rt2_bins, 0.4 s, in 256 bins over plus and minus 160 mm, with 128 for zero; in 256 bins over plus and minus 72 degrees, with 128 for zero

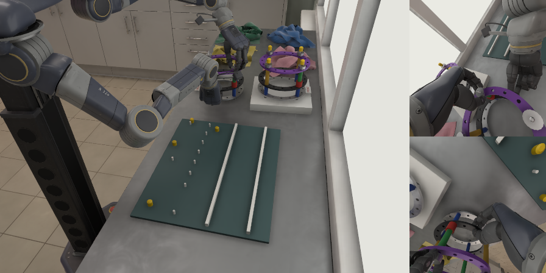R 495 212 52, 12 94 -31, -4 -31 -95, 0, tips 14 39 123, 23 53 125, 6 52 126, -10 43 56, -22 42 51. L 554 236 139, 0 1 -100, -71 71 0, 19, tips 16 -29 124, 24 -63 125, 6 -63 125, -10 -42 59, -22 -41 53. Base. Camera 548 -823 641, -9 78 -62, 100 8 -4

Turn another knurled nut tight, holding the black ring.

0 128 128 128 128 128 128 255 128 128 128 128 128 128 128 128 128 128 128 128 128 128 128 128 128 127 128 128 56 244 128 128 129 128 128 128 128 128 128 128 128 128 128 129 127 128 128 128
